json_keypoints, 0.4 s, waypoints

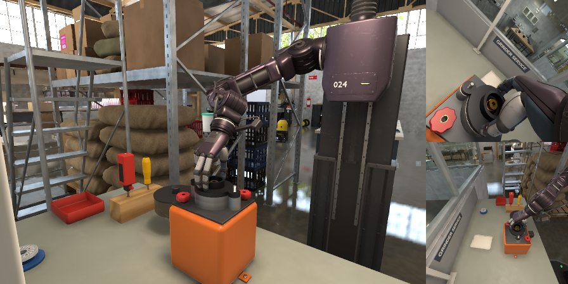R 491 -220 218, -1 0 -100, 100 1 -1, 66, tips 13 0 104, 20 79 105, 5 79 105, -8 34 56, -18 33 50. Base. Camera 907 103 409, -77 -61 -18, -62 79 0
{"arm": {"points": [491.8, -220.2, 338.3, 447.8, -220.8, 218.6, 534.3, -219.9, 218.0], "thumb": [12.5, -0.3, 104.4], "index": [19.7, 78.6, 105.2], "middle": [5.2, 79.0, 105.1], "ring": [-8.1, 33.6, 56.0], "little": [-17.6, 33.1, 49.7]}, "base": [0.0, 0.0, 0.000]}

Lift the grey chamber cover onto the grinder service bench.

{"arm": {"points": [492.5, -220.3, 337.9, 462.1, -220.7, 218.2, 520.7, -220.1, 217.7], "thumb": [12.6, 14.5, 104.5], "index": [19.7, 62.8, 105.3], "middle": [5.2, 64.1, 105.1], "ring": [-8.1, 33.6, 55.9], "little": [-17.4, 33.1, 49.8]}, "base": [-0.1, 0.1, 0.000]}
